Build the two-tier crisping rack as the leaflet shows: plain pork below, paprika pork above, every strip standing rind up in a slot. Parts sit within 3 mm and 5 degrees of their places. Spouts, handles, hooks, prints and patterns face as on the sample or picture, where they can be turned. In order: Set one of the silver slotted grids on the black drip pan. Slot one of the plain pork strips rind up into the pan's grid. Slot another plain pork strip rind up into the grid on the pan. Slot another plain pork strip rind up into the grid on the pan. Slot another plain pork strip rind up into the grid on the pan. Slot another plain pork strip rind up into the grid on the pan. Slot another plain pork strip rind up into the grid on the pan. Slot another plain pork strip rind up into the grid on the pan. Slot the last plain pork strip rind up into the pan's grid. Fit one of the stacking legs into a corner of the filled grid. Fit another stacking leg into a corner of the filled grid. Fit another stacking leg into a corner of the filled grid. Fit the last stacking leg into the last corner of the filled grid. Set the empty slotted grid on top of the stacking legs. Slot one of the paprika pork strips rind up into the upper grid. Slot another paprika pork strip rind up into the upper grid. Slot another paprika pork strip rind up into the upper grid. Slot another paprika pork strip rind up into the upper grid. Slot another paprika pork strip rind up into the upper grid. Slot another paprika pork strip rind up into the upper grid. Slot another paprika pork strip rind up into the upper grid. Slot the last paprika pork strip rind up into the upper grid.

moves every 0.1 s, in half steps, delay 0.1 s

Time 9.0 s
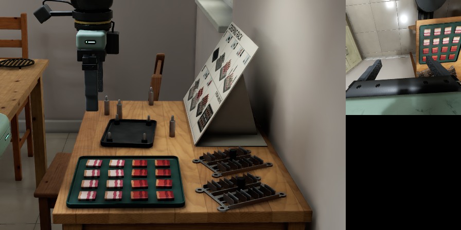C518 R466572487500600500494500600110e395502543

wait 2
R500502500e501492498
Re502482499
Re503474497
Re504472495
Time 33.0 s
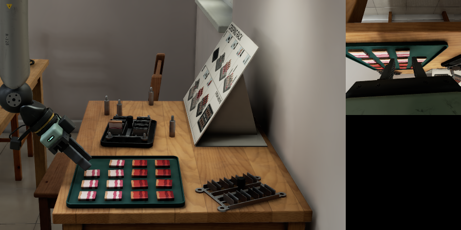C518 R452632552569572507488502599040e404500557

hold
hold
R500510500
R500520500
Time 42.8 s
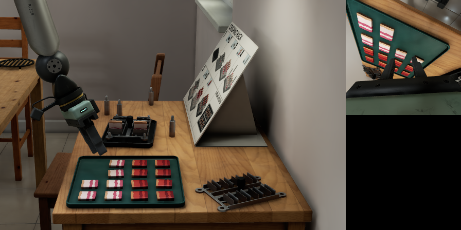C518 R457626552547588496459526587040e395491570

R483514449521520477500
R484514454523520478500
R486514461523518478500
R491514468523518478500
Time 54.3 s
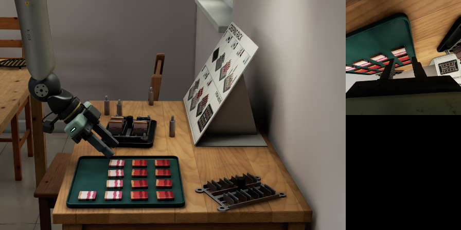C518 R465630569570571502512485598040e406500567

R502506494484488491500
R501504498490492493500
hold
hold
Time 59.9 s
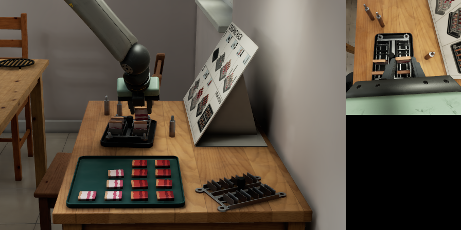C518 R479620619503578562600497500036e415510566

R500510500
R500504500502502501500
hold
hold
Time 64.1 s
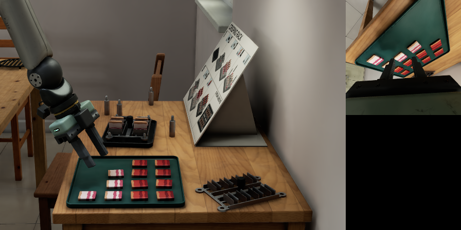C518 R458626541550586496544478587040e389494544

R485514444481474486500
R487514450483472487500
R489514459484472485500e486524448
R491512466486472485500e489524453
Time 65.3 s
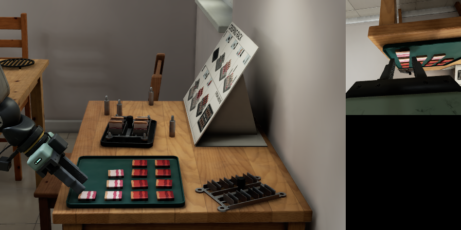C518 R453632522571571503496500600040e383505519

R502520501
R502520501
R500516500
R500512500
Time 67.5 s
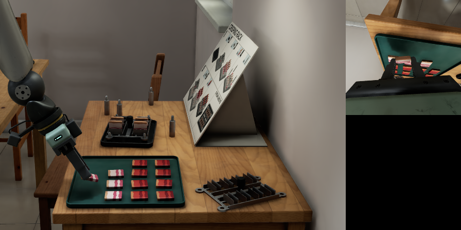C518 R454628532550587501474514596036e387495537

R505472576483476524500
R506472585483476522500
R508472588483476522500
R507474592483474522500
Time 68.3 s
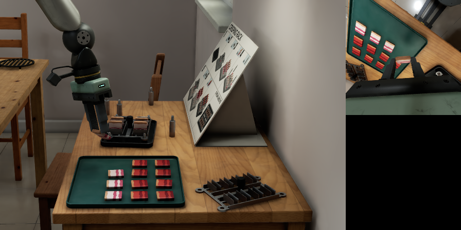C518 R457616570519598489435521573036e390488566

R508484600482474518500
R507486598480474517500
R508490596478474517500
R508494594478476517500e540534549
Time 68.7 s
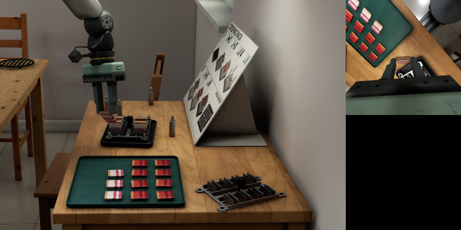C518 R459612592508597478419520555036e396491577

R508498588478476517500
R506502581477476514500
R505506576475478514500
R505512568475478516500
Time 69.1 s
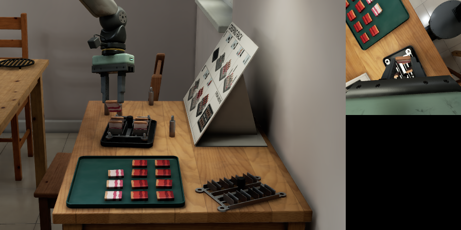C518 R460611610502593464409517538036e405499590

R506518560475478516500
R504524549475480516500
R503528540473482515500
R504530530475482516500
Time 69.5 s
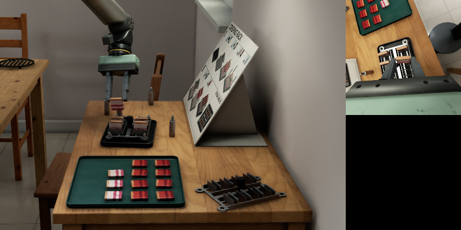C518 R461615626499583445402510517036e412512605

R501530519478484512500
R500526508483488510500
R501520502490492507500
R502510501495496503500
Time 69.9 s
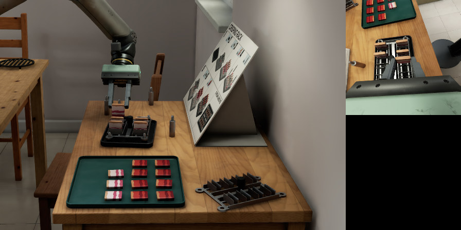C518 R462621630498572431400502505036e416525615

hold
hold
R500504500
R500510500
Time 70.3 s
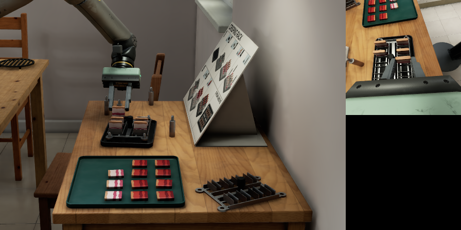C518 R462622630498571429400500503036e417527616

R500516500498500499500
R500520500
R500520500
R500514500500500500510
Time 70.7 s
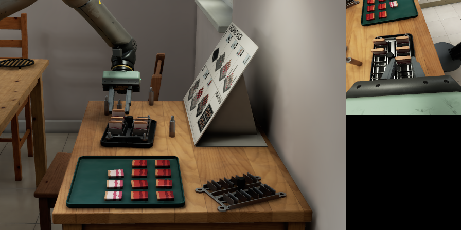C518 R462625630498570429400501503036e417529617

R500508500500500500504
hold
hold
hold
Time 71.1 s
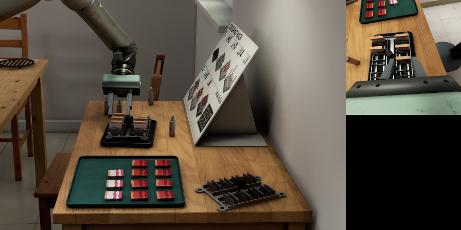C518 R462628630498570429400501503040e418530618

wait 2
R500480500
R500462500502502499500
R499464496512508493500
R500478492520514489500
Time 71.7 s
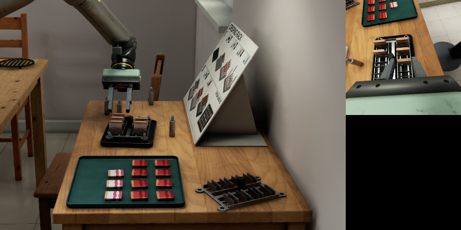C518 R462623630498572430400502504040e417527617

R501486484525518486500
R500490477527520485500e493452444
R501490467525522484500
R503494459525522484500
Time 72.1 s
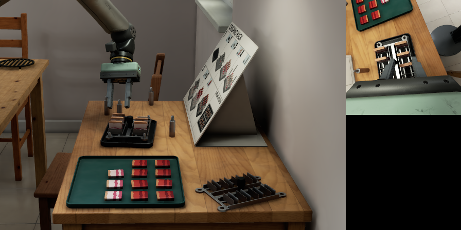C518 R462619626498584445402511519040e415517607

R503498455527522485500
R502498449525522484500
R502500442525522484500
R503504438526522483500
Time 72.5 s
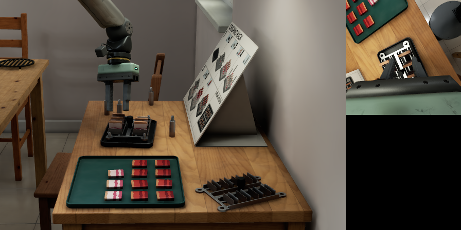C518 R463619615501593463409517538040e411506594

R503506432524522482500
R504506430523522484500
R505508426524522482500
R505510424522522481500
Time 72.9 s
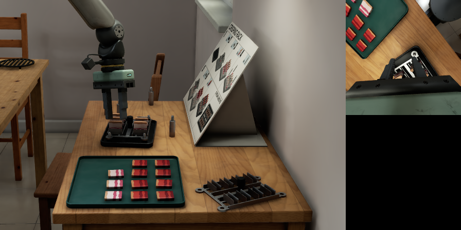C518 R463620600510598480420520557040e405498582

R505510426522522481500
R505510426522522481500
R503512426522522481500
R504514428520522481500
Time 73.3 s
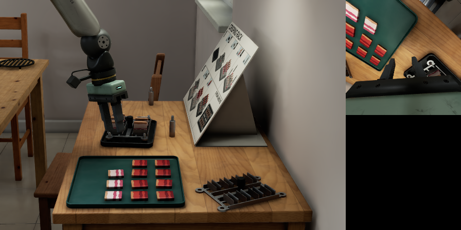C518 R464623583522597494434519573040e400494571

R504514430521522479500
R505514433521524479500
R504514437519524478500
R504516443519522478500
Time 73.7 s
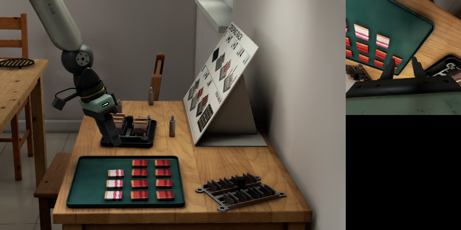C518 R465626568537593504452516586040e397493562

R502514449519522478500
R504514451519522478500
R503514461517522476500e518518482
R501514467517522476500e521520485
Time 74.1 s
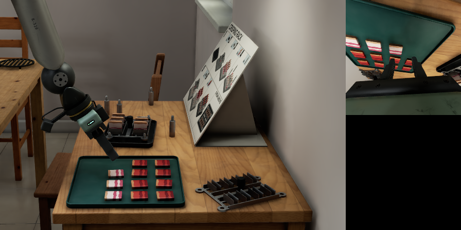C518 R466629557553584509469509595040e399496555

R502512480517520478500
R503510484514518481500
R502508492511514484500
R501504498507508490500
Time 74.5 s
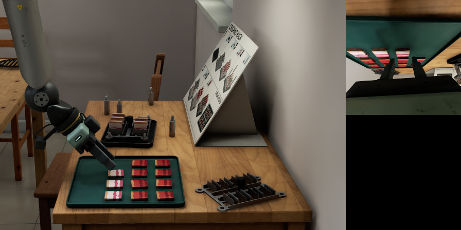C518 R466632552566574509483503599040e403501551

R500502500504504495500
R500500500
hold
hold
R500510500
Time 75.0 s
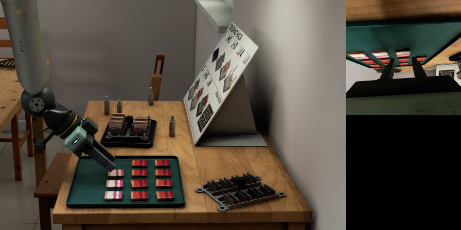C518 R466632552570570509488500599040e405503550

R500520500
R500520500
R500516500
R500512500
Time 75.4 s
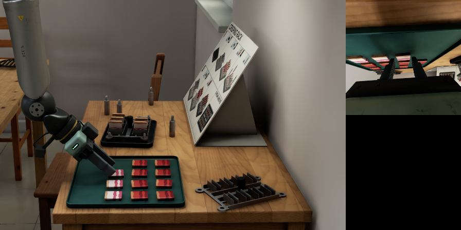C518 R466635552570571509488500599040e407505549

R500508500
R500504500
hold
hold
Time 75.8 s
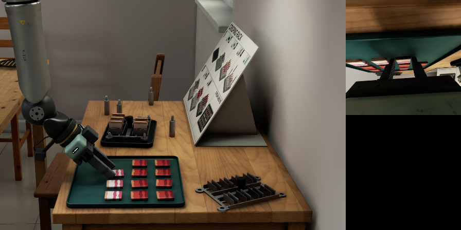C518 R466637552570571509488500599040e408507549

R502498501500500500497
R502500501500500500496
R500500500
R498500499500500500497
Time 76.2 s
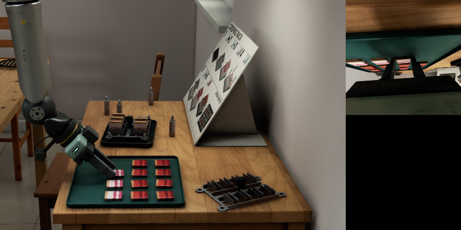C518 R466637552570571509488500599037e408507549

hold
R500500500500500500496
R500500500500500500509
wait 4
R500490500497498503500
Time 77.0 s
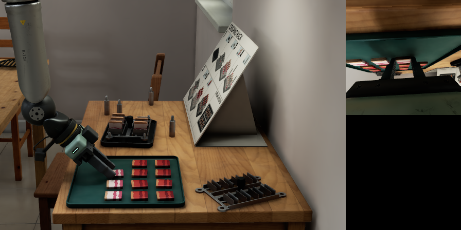C518 R466637552570571509488500599036e408507549

R501480502494494507500
R502474507486488513500
R503472511480484517500
R502470521479484521500
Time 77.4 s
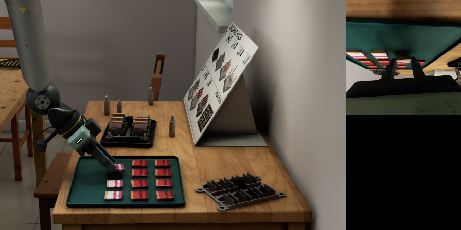C518 R466634553566575508482505598036e405502552

R504470530477482521500
R506470537477482521500
R506472543477482521500
R508474550477480521500
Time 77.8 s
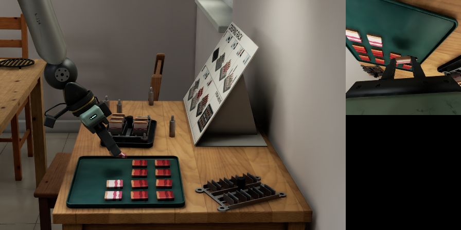C518 R467627559553585503468517593036e399495563

R509474555479480521500
R510474559479480521500
R511478564477478521500
R512480568477478521500
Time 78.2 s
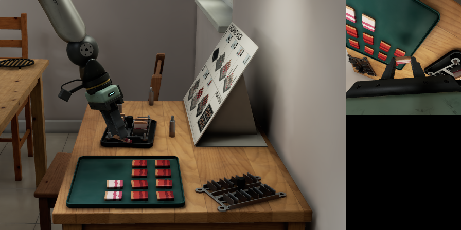C518 R469621571538592495450525583036e396491574

R512480568480480519500
R511484570480480519500
R512486572480478519500
R514488575480478519500
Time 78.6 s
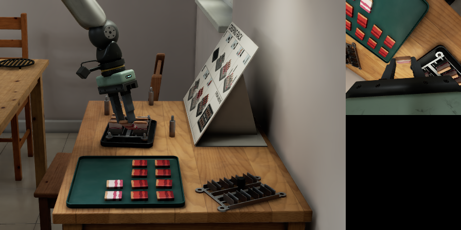C518 R472616588524596483431529567036e398493584

R512490572478478519500
R511492570478478519500
R512494568478478519500
R512498566478480519500
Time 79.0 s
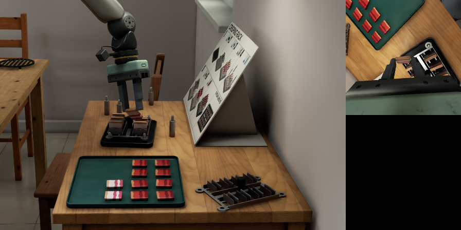C518 R475614602515595472419528551036e403498593

R510500565478480519500
R510504559478480519500
R509506555476480518500
R510512551476480518500
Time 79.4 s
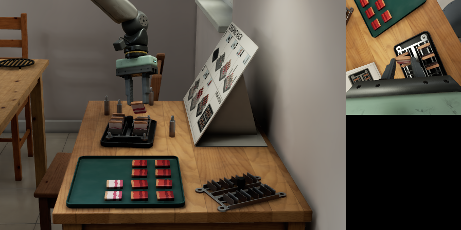C518 R477614618505590456407521531036e410509604

R508514544476482518500
R506518535476482518500
R506520529476482518500
R505522520478484519500
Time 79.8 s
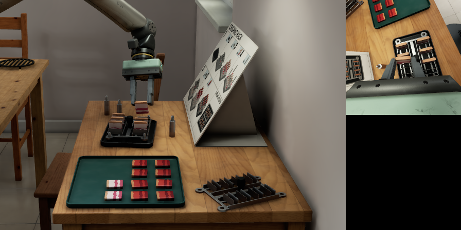C518 R479617627500581441402511514036e415523615

R502522513481486515500
R500518506485490510500
R499512502490492507500
R500508500494496505500
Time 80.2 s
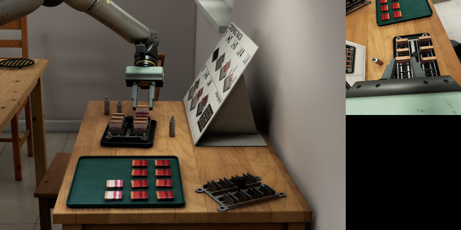C518 R479621630498572431400502505036e418535622

hold
hold
hold
hold
R501504498
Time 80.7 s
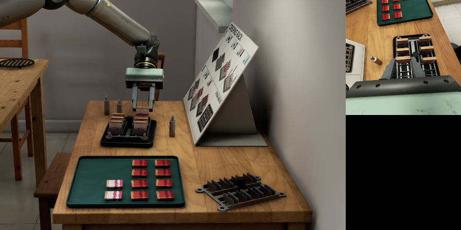C518 R479622630498571429400500503036e418537623

R501510498
R500516500
R502518501
R500518500
